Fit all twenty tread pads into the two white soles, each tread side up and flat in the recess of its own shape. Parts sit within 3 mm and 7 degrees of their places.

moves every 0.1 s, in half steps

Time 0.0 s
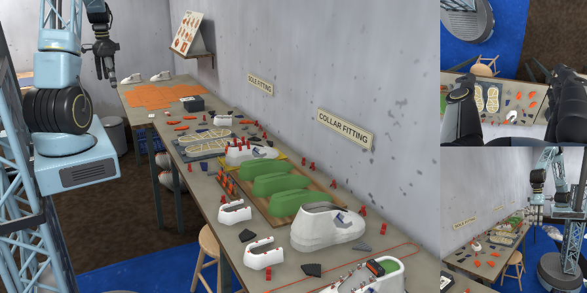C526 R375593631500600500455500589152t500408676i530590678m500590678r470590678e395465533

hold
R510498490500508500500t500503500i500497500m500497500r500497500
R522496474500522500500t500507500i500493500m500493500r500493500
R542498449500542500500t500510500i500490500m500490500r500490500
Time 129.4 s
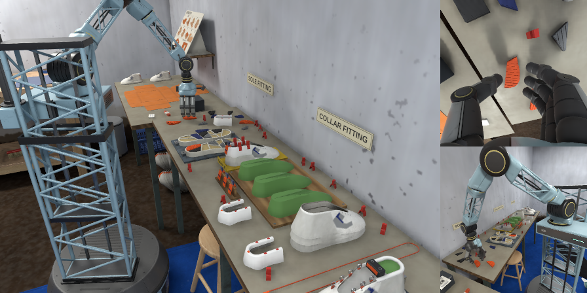C526 R452667721500600499498499400044t500465676i530533678m500533678r470533679e382508703

hold
hold
R500500500
R500502500500502500500
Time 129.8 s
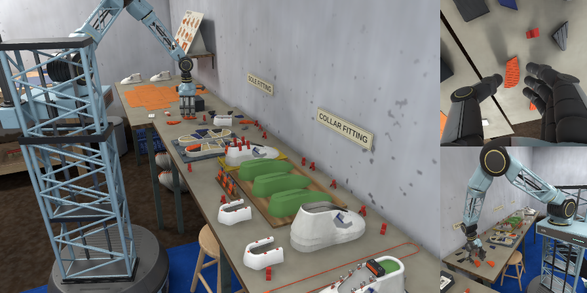C526 R452667721500600500498500400044t500465676i530533678m500533678r470533679e382508703

R500512503
R499524504
R497526503
R499520501
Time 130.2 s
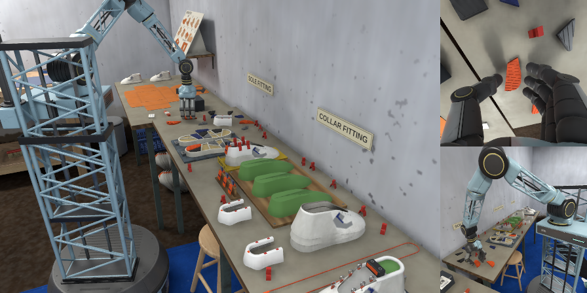C526 R452671722500600499497499400044t500465676i530533678m500533678r470533679e383510705

R499514499
R499510499
hold
R500504500t500503500i500496500m500496500r500496500
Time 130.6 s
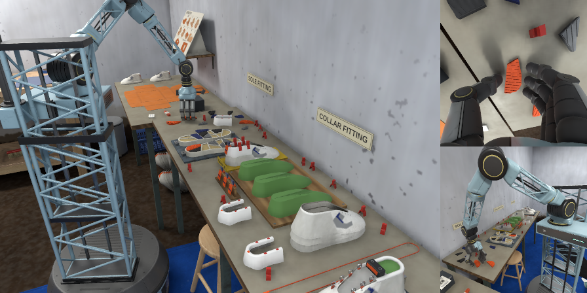C526 R452673722500600500497500400044t500465676i530533678m500533678r470532678e384511705

Rt500507500i500493500m500492500r500494500
Rt500510500i500490500m500495500
Rt500505500i500495500m500495500r500494500
Rt500505500i500495500m500494500r500494500
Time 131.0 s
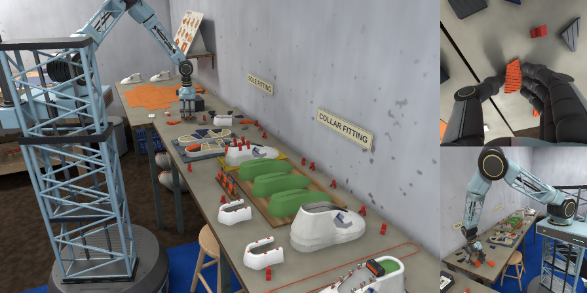C526 R452673722500600500497500400033t500470676i530524678m500527678r470526678e384511705

Rt500501500i500499500m500499500r500499500
Rt500504499i500498499m500498499r500499499
Rt500507498i500498499m500497499r500499499
Rt500506498
hold
Rt500505499i500499500r500499500
hold
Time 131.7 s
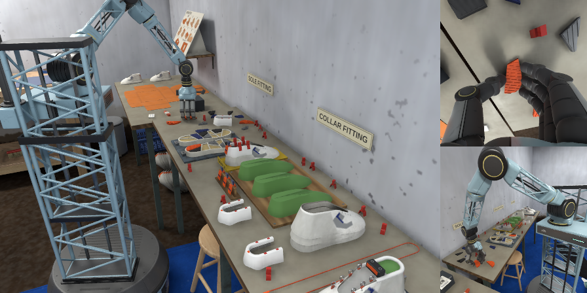C526 R452673722500600500497500400030t500473675i530521677m500526678r470523678e384511705

Rm500496499
R498494496
R500474492
R502458469500498500500
R505454433500496500500
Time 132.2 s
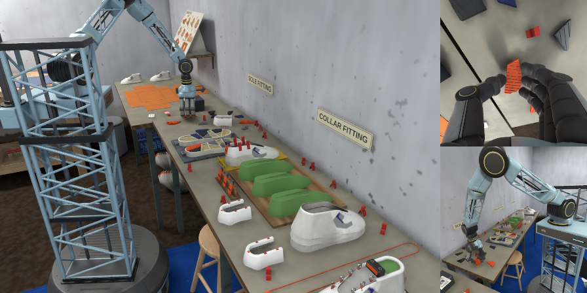C526 R452668720500600500497500400029t500473676i530521677m500526678r470523678e383507703

R509460399500494500500
R511470382500494500500i500499500m500495499r500498500
R508478377500494500500
R507484375499492501500
